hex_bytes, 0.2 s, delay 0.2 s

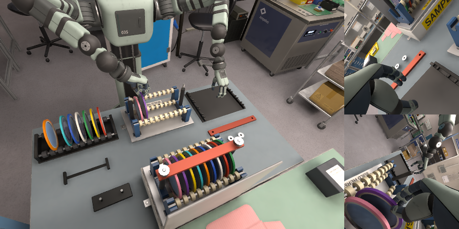R -82 552 553, 14 98 -15, 90 -6 44, 3, tips 13 30 104, 20 46 106, 5 46 105, -8 35 49. L 276 616 662, 0 100 0, -42 0 91, 41, tips 12 -13 104, 20 -66 105, 5 -66 105, -8 -34 55. Base. Camera 734, 7 77 63, 100 -9 0

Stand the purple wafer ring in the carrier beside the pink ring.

80F7F5861800800800FFF8008008008008008008008008008008008008008008008008008007C1800800800800800800800800800800800800800800800
